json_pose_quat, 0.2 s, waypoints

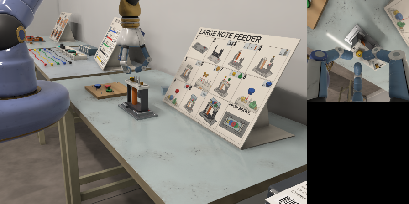R 422 -68 124, 1 0 -100, 19 -98 0, 22, tips 0 -19 133, 17 9 132, -17 10 132. Base. Camera 10 -937 340, 47 82 -32, 87 -49 1
{"arm": {"position": [0.422, -0.068, 0.124], "rotation": [0.001, 0.996, 0.094, 0.003], "gripper": 0.022, "thumb": [0.000, -0.019, 0.133], "index": [0.017, 0.009, 0.132], "middle": [-0.017, 0.010, 0.132]}, "base": [0.000, 0.000, 0.000]}

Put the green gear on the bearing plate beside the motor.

{"arm": {"position": [0.418, -0.024, 0.136], "rotation": [0.001, 0.987, 0.159, -0.001]}}
